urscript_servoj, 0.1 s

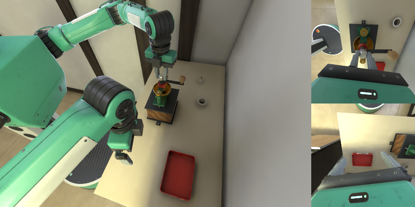R joints 112 44 -96 99 -73 97 -124, 579 -221 1066, 0 0 -100, 0 100 0, 110. L joints 104 21 -88 78 102 -99 -54, 656 77 1061, 0 -1 -100, 93 -37 0, 25. Torso joints 556. Base. Camera 689 -378 1474, -9 60 -80, 100 7 -6
servoj([1.9569, 0.7619, -1.6749, 1.7323, -1.2707, 1.6858, -2.1677]) # right
rq_move(0) # right
servoj([1.8170, 0.3746, -1.5446, 1.3572, 1.7791, -1.7203, -0.9425]) # left
rq_move(198) # left
set_torso([0.556])
set_base([0.000, 0.000, 0.0000])

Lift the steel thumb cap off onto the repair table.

servoj([1.9573, 0.7615, -1.6747, 1.7333, -1.2707, 1.6858, -2.1665]) # right
servoj([1.8360, 0.3701, -1.5756, 1.3494, 1.8023, -1.7172, -0.4261]) # left
rq_move(255) # left
set_base([0.000, 0.000, 0.0003])
